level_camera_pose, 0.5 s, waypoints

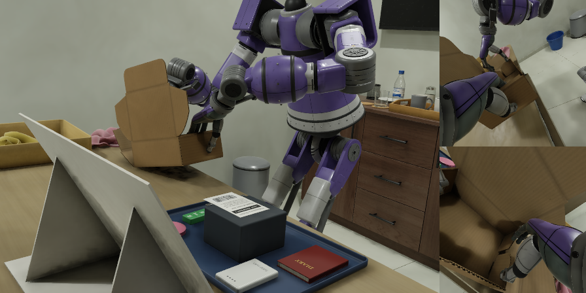R -181 334 1394, 2 100 2, -76 3 -65, 71, tips 15 4 124, 21 90 126, 4 90 125, -12 90 121. L -16 325 1230, 0 100 0, 68 0 -73, 7, tips 16 -48 122, 19 -70 124, 4 -71 123, -12 -70 120. Base. Camera 417, 1 25 97, 100 -4 0
R455583599502600502424503435071t500500500i500500500m500500500r500500500 L496581557500600500568500427007t500500500i500500500m500500500r500500500 B500500500

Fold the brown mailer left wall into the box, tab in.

R455583599501600501424502435070 L496577557500600500568500427000t500495498i501504500m500502499r499500499 B499500500
